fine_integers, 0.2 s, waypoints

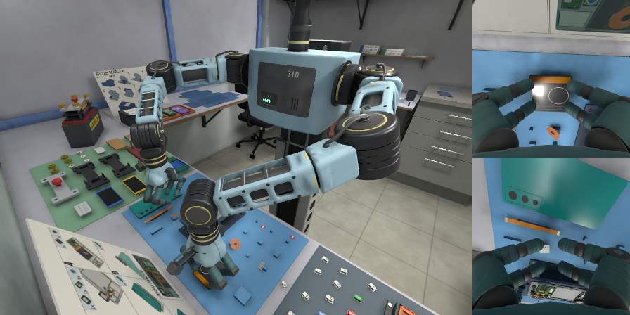R 491 -138 44, -3 14 -99, -96 -29 -1, 17, tips 19 -17 109, 19 16 109, -19 17 109, -19 -17 109. L 546 109 9, 0 1 -100, 3 -100 -1, 41, tips 19 27 112, 19 -30 115, -19 -30 115, -19 27 112. Base. Camera 725 354 506, -64 -57 -52, -67 74 0
49056,-13754,4373,-24431,18113,1661,1694,1857,-1686,10895,1857,1628,10906,-1857,1663,10870,-1857,-1670,10875,54645,10858,858,-31293,-536,-25,4084,1856,2732,11212,1857,-2972,11464,-1857,-2972,11451,-1857,2732,11224,0,0,0

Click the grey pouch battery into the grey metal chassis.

49068,-13735,4381,-24432,18114,1662,1719,1857,-1607,10899,1857,1654,10921,-1857,1598,10876,-1857,-1606,10882,54457,10688,2298,-31332,-547,-31,2590,1856,2182,11013,1857,-2122,11164,-1857,-2124,11151,-1857,1835,10826,5,-14,-4
